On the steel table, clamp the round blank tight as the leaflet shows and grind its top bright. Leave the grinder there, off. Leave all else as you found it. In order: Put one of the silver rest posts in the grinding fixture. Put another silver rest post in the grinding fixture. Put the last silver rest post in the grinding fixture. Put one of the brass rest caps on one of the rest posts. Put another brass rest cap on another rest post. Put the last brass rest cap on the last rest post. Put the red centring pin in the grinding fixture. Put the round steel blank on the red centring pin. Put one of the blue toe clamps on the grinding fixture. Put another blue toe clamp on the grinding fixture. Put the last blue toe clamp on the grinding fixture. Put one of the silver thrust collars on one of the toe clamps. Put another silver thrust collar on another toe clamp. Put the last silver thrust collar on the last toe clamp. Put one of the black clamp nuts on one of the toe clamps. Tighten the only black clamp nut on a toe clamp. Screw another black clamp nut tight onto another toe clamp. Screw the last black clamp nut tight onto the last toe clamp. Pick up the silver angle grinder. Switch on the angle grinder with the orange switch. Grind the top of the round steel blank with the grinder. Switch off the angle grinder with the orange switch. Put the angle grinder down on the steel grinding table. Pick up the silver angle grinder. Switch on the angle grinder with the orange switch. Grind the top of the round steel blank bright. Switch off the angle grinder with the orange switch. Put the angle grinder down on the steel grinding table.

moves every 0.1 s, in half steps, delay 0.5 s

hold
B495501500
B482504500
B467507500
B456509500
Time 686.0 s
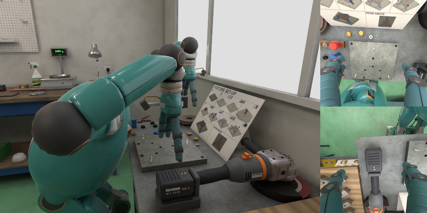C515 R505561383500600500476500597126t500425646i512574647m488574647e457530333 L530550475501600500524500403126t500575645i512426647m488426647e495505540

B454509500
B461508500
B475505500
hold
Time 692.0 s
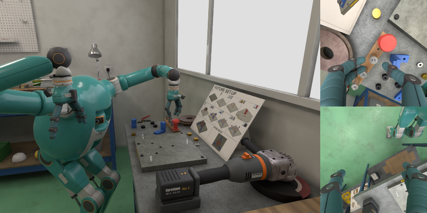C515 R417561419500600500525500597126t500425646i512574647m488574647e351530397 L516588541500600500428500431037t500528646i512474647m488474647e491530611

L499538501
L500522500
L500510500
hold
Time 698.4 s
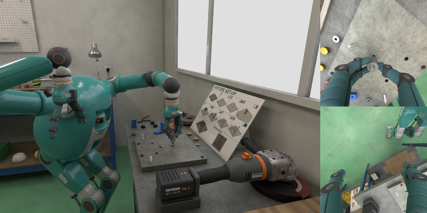C515 R417561419500600500525500597126t500425646i512574647m488574647e351530397 L512593471503600502428503431013t500516644i512485646m488486646e486535540

hold
hold
hold
L501506501t500488495i500510496m500510496
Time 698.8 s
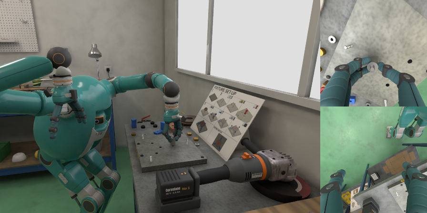C515 R417561419500600500525500597126t500425646i512574647m488574647e351530397 L512597471503600502428504431013t500516644i512485646m488486646e486538540

Lt500500501i500501500m500501500
Lt500501500i500499500m500499500
L500506500t500502500i500497500m500497500
Lt500503499i500496500m500496500
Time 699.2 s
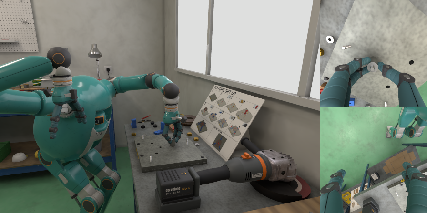C515 R417561419500600500525500597126t500425646i512574647m488574647e351530397 L512598471503600502428504431013t500516644i512485646m488486646e487538540

Lt500507500i500492500m500491500
Lt500508500i500492500m500491500
Lt500505500i500495500m500494500
Lt500502500
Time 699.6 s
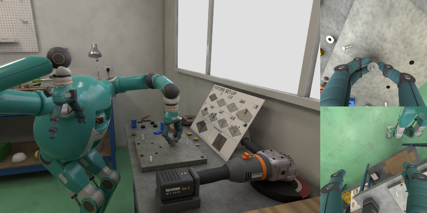C515 R417561419500600500525500597126t500425646i512574647m488574647e351530397 L512599471503600502428504431018t500519645i512483646m488484646e487538540

hold
L500494500
L501486501
L501470510
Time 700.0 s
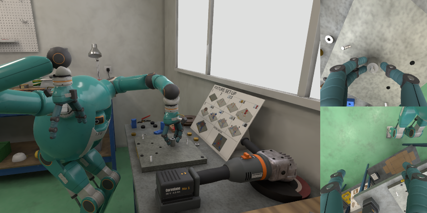C515 R417561419500600500525500597126t500425646i512574647m488574647e351530397 L512599471503600502428504431032t500525645i512476646m488477646e487538540

L499452523
L500440544t500502500i500498500m500498500
L502436567
L502446586500500503500e525456590
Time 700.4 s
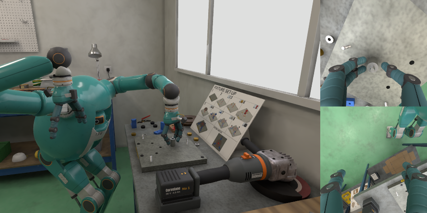C515 R417561419500600500525500597126t500425646i512574647m488574647e351530397 L512598471503600502428504431033t500526645i512475646m488475646e487538540

L502468600
L503484610500500503500
L504494615
L503500616500500503500
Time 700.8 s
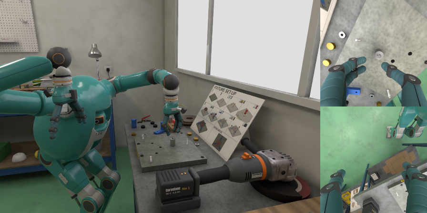C515 R417561419500600500525500597126t500425646i512574647m488574647e351530397 L512587478504600502428504431035t500527645i512475646m488475646e489532546

L503502616
L503500616500500503500e487496614
L501500615
L501504612500500503500
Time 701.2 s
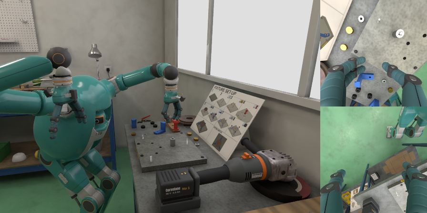C515 R417561419500600500525500597126t500425646i512574647m488574647e351530397 L512581500503600501428503431037t500528645i512474647m488474646e494525569

L501512606
L502520595
L502528581
L503528561e475508552
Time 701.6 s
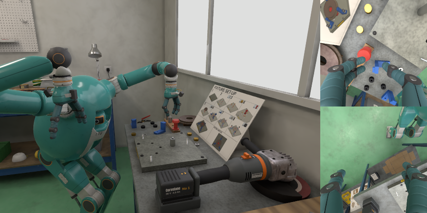C515 R417561419500600500525500597126t500425646i512574647m488574647e351530397 L513581526502600500428501431037t500528645i512474647m488473646e494525594

L502520540
L501510521499500501500
L500506508
L501504501
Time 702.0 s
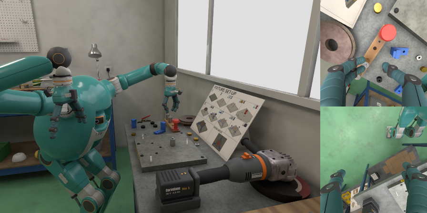C515 R417561419500600500525500597126t500425646i512574647m488574647e351530397 L513584548501600500428500431037t500528645i512474647m488473646e487527616

hold
L500502500
hold
hold
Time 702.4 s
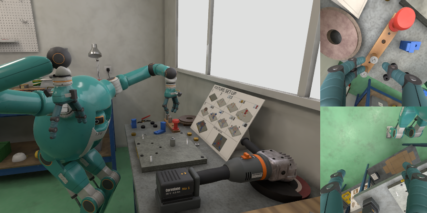C515 R417561419500600500525500597126t500425646i512574647m488574647e351530397 L513588556500600499427499431037t500528645i512474647m488473646e483529624

hold
L497510500
L497524500501500499500
L497538500
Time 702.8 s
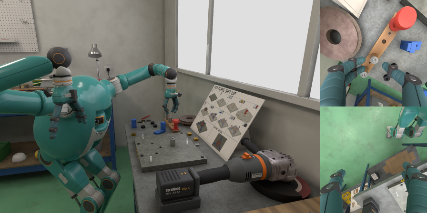C515 R417561419500600500525500597126t500425646i512574647m488574647e351530397 L513588556500600500427500431037t500528645i512474647m488473646e483529624

L497546500
L499538501
L500524500
hold
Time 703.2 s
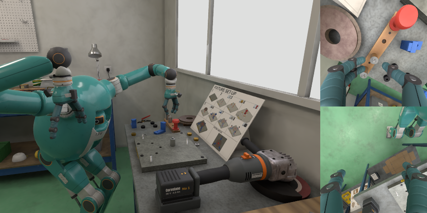C515 R417561419500600500525500597126t500425646i512574647m488574647e351530397 L512591556500600500428500431037t500528645i512474647m488473646e483530624

L500502500
Lt500497500i500504500m500504500
Lt500496500i500505500
Li500505500m500504500
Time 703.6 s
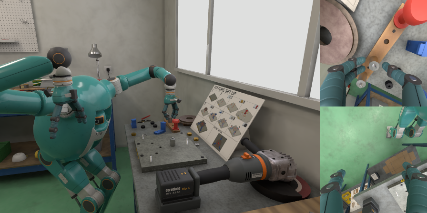C515 R417561419500600500525500597126t500425646i512574647m488574647e351530397 L512598556500600500427500431037t500528645i512474647m488473646e484532624

Lt500496500i500505500m500504500
Lt500496500i500505500m500504500
Li500505500m500504500
Lt500496500i500505500m500504500
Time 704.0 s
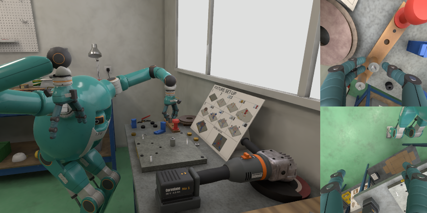C515 R417561419500600500525500597126t500425646i512574647m488574647e351530397 L512599556500600500427500431034t500527645i512475647m488475646e484533624

Lt500496500i500505500m500504500
Lt500501500i500505500m500504500
Li500505500m500504500
Li500500499m500504500
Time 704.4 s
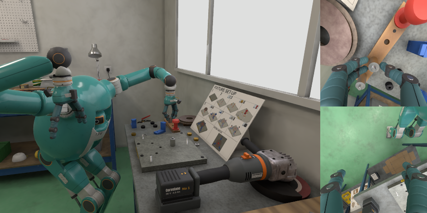C515 R417561419500600500525500597126t500425646i512574647m488574647e351530397 L512599556500600500427500431024t500522645i512481647m488480646e484533624

Lm500505500
Li500498500m500505500
Lt500492498i500507498m500505498
L500502500t500486495i500512496m500509495
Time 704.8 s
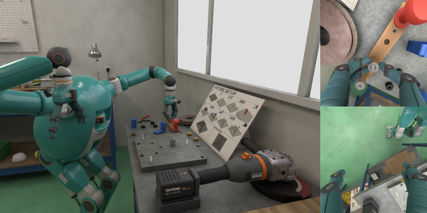C515 R417561419500600500525500597126t500425646i512574647m488574647e351530397 L512599556500600500427500431018t500520645i512486647m488484646e484533624

Lt500489496i500510497m500507496
Lt500487495i500509497m500509496
Lt500485494i500511496m500511495
Lt500484494i500512495m500512495
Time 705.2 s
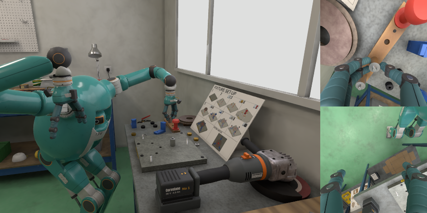C515 R417561419500600500525500597126t500425646i512574647m488574647e351530397 L512599556500600500427500431019t500522645i512485646m488487647e484533624

Lm500513495
hold
Lm500512495
hold
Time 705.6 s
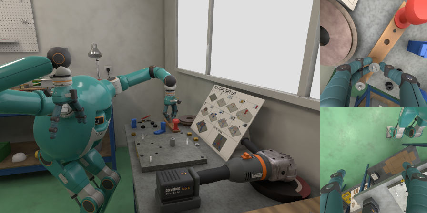C515 R417561419500600500525500597126t500425646i512574647m488574647e351530397 L512599556500600500427500431014t500520645i512489646m488488646e484533624

hold
L500492500
L499480499
L496456487500502500500
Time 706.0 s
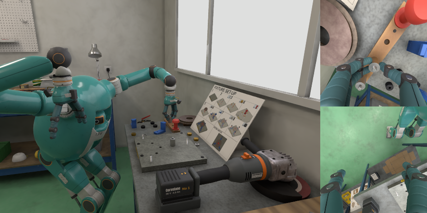C515 R417561419500600500525500597126t500425646i512574647m488574647e351530397 L512599556500600500427500431014t500519645i512489646m488488646e484533624

L491436473500506500500e505470476
L484422451500510500500t500483493i500513495m500513495
L478422433500514500500t500481492i500515494m500515494
L473442416500518500500t500478490i500517492m500517492
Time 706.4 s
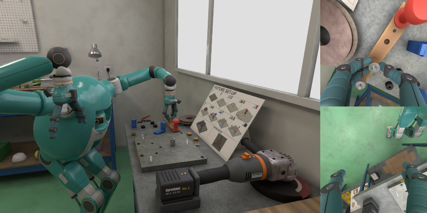C515 R417561419500600500525500597126t500425646i512574647m488574647e351530397 L512598556500600500427501431014t500519645i512489646m488488646e484533624

L469464403500520500500t500477490i500518492
L466484394501520501500m500517492e527482406
L465494390500520500500e522486399
L463500389500520500500e517492396
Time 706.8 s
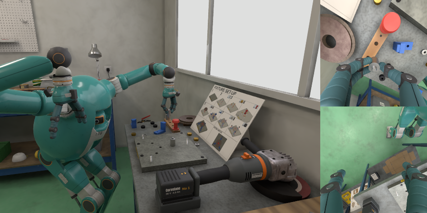C515 R417561419500600500525500597126t500425646i512574647m488574647e351530397 L510584548501600500424501435014t500519645i512489646m488488646e485527620

L462500387499520501500e511498393
L465500387497522500500e503498393
L465502390499522499500
L466514400499518499500
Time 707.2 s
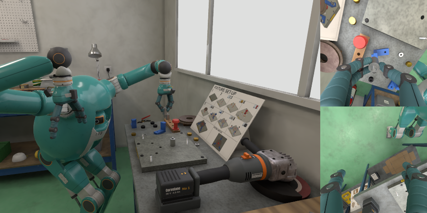C515 R417561419500600500525500597126t500425646i512574647m488574647e351530397 L503577526500600501415501447013t500519644i512489646m488488646e491523602

L471528412499516499500
L478542427500514500500
L482550443499512501500
L487540460497510500500
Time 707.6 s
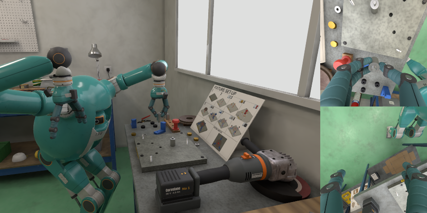C515 R417561419500600500525500597126t500425646i512574647m488574647e351530397 L495577502500600500408500462013t500519644i512489646m488488646e494522579

L491524476
L496510487
L499506496
hold
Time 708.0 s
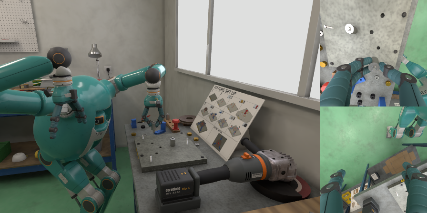C515 R417561419500600500525500597126t500425646i512574647m488574647e351530397 L489584483500600501404501473013t500519644i512489646m488488646e492526559

hold
L500500500500502500500
hold
hold
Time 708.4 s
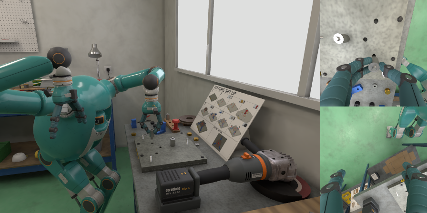C515 R417561419500600500525500597126t500425646i512574647m488574647e351530397 L488589478501600500403501476013t500519644i512489646m488488646e491529553

hold
L499502501
L500506500499500499500
L500510500500500497500
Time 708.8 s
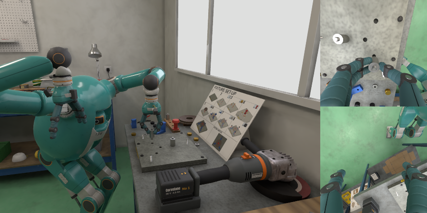C515 R417561419500600500525500597126t500425646i512574647m488574647e351530397 L488590478501600500403500477013t500519644i512489646m488488646e491530553

L499512499500500497500
L499514499
L500516500
L500520500
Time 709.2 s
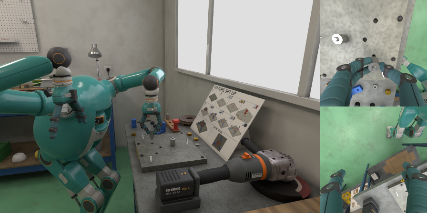C515 R417561419500600500525500597126t500425646i512574647m488574647e351530397 L488590478501600500403501477013t500519644i512489646m488488646e491530553

L500522500t500478490i500519491
L500520500
L500516500e499498499
L500510500e499496499
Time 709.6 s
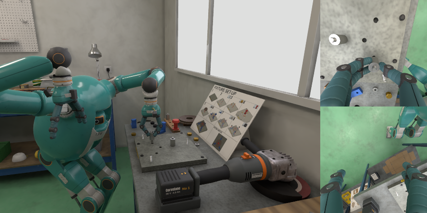C515 R417561419500600500525500597126t500425646i512574647m488574647e351530397 L488593478502600500403502477013t500519644i512489646m488488646e491531553

Le501504501
hold
hold
Lt500483493i500514494m500513495
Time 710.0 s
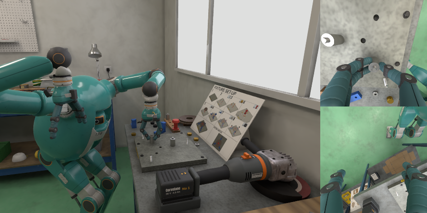C515 R417561419500600500525500597126t500425646i512574647m488574647e351530397 L488598478502600499403502477013t500519644i512489646m488488646e492533552

Lt500494498i500505498m500504498
Lt500501500i500499500m500499500
Lt500502500i500498500m500498500
Lt500503500i500497500m500497500
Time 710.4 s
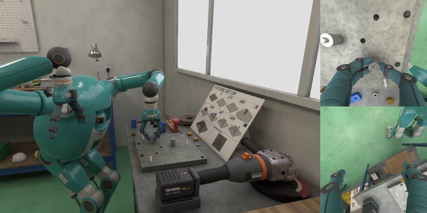C515 R417561419500600500525500597126t500425646i512574647m488574647e351530397 L488598478502600499403502477013t500519644i512489646m488488646e492533552

Lt500504500i500496500m500496500
Lt500508500i500488500m500489500
Lt500505500m500491500
Lt500501500i500492500
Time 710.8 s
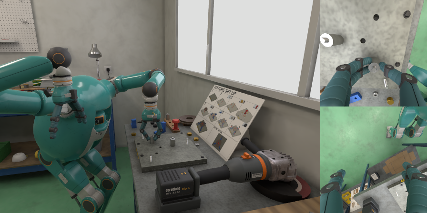C515 R417561419500600500525500597126t500425646i512574647m488574647e351530397 L488598478502600499403502477016t500520645i512487646m488487646e492533552

Lt500499501
L500498500
L500490500
L501478504499498499500
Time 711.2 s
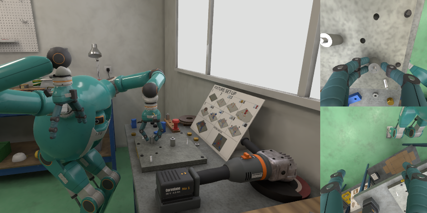C515 R417561419500600500525500597126t500425646i512574647m488574647e351530397 L488599478502600499403502477029t500526645i512480646m488480646e492533552

L505458520499496499500
L510442540500494500500t500501500i500499501m500498501
L517436564501490501500
L522442587501484501500i500499500
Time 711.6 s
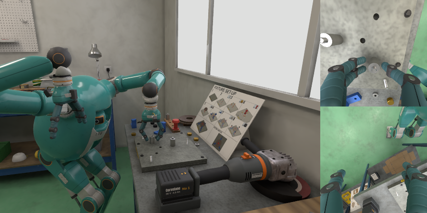C515 R417561419500600500525500597126t500425646i512574647m488574647e351530397 L488598478502600500403502477034t500527646i512475646m488476646e492533552

L527462604501482501500m500499500e509472602
L530480613501482501500e506482613
L529492618501482501500e500492616
L531498620501480501500
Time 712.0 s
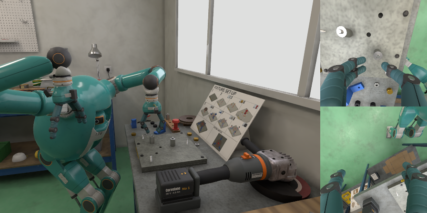C515 R417561419500600500525500597126t500425646i512574647m488574647e351530397 L489588484503600499404502473035t500527646i512474647m488475647e492529557

L529502621501480501500
L529500621501482501500
L531500620501482501500
L532502618501482501500e459508602
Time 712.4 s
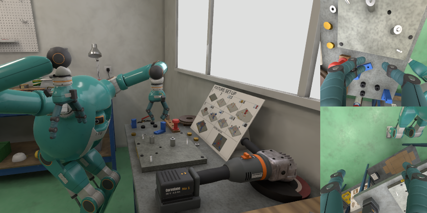C515 R417561419500600500525500597126t500425646i512574647m488574647e351530397 L495581508502600499408502461037t500527646i512474646m488474647e494523579

L530506613501482501500e454506594
L527514607501482501500e453510584
L523524594501484501500
L519530578501488501500
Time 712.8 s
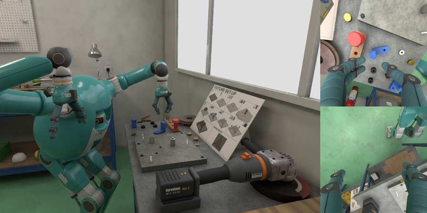C515 R417561419500600500525500597126t500425646i512574647m488574647e351530397 L501581534502600499415501448037t500527646i512474646m488473647e491524605

L514526556501492501500
L510516534500494500500
L507508516
L501506504
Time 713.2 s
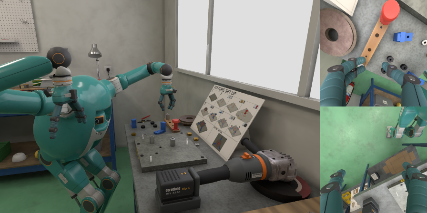C515 R417561419500600500525500597126t500425646i512574647m488574647e351530397 L507583559501600500423500436037t500527646i512474646m488473647e481526626

hold
hold
hold
L497502500
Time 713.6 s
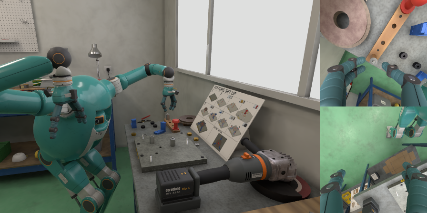C515 R417561419500600500525500597126t500425646i512574647m488574647e351530397 L510588570500600500427500432037t500527646i512474646m488473647e475529635

L494508503
L493520504
L494530503
L496538501
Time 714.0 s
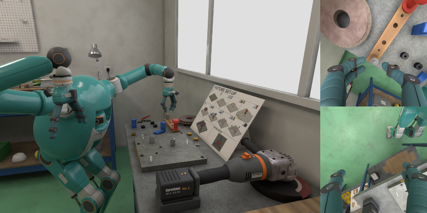C515 R417561419500600500525500597126t500425646i512574647m488574647e351530397 L510589570500600500427500432037t500527646i512474646m488473647e475530635

L499540501
L500530500500498500500
L500516500
L500506500
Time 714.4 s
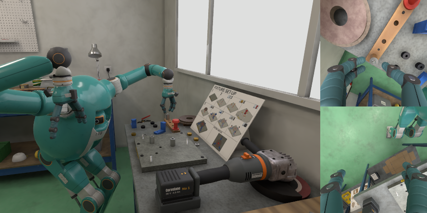C515 R417561419500600500525500597126t500425646i512574647m488574647e351530397 L509592570500600500427500432037t500527646i512474646m488473647e474530636

L500502500
hold
Lt500494500i500504500m500505500
hold
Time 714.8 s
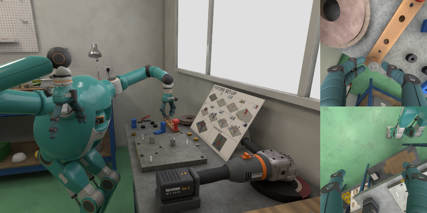C515 R417561419500600500525500597126t500425646i512574647m488574647e351530397 L508599570500600500427500431037t500527646i512474646m488473647e475533636

Lt500494500i500504500m500505500
Lt500494500i500504500m500505500
Lt500494500i500504500m500505500
Lt500494500i500504500m500505500
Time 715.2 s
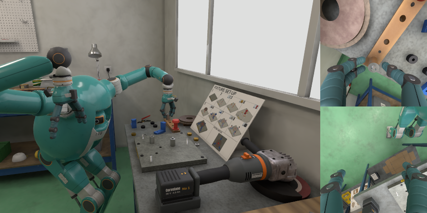C515 R417561419500600500525500597126t500425646i512574647m488574647e351530397 L508599570500600500427500431036t500527646i512474646m488474647e475533636

Lt500500499i500504501m500506500
Li500504501m500506500
Li500505500m500501499
Li500506499m500499499
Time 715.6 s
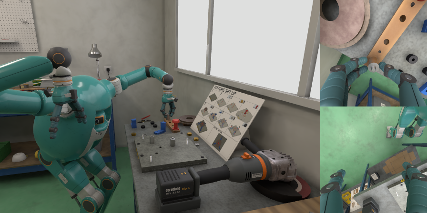C515 R417561419500600500525500597126t500425646i512574647m488574647e351530397 L508599570500600500427500431023t500520646i512479646m488480647e475533636

Li500506499
Lt500495499i500504499m500506499
Lt500486495i500509496m500512496
Lt500479491i500515494m500517494
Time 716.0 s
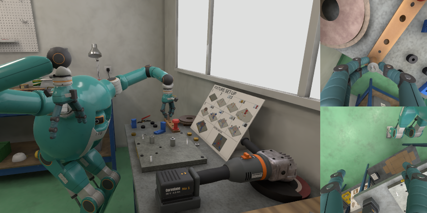C515 R417561419500600500525500597126t500425646i512574647m488574647e351530397 L508599570500600500427500431018t500519645i512483647m488484647e475533636

Lt500483492i500513494m500513495
Lt500483493m500514495
hold
hold
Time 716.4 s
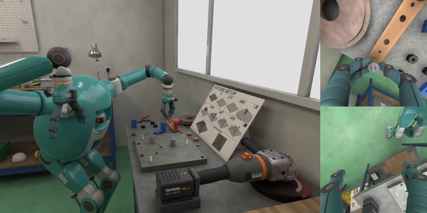C515 R417561419500600500525500597126t500425646i512574647m488574647e351530397 L508599570500600500427500431016t500519645i512486647m488485646e475533636

hold
hold
L500492500
L500480497
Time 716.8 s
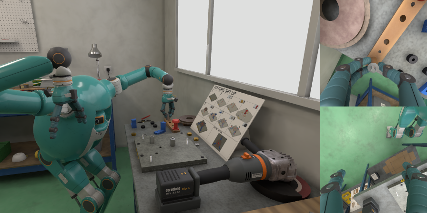C515 R417561419500600500525500597126t500425646i512574647m488574647e351530397 L508599570500600500427500431014t500517645i512487646m488486646e475533636

L499462484500502500500e505482487
L495446466
L492430445500504500500t500482492i500514494m500515494
L491426426500506500500t500480491i500515494m500517493
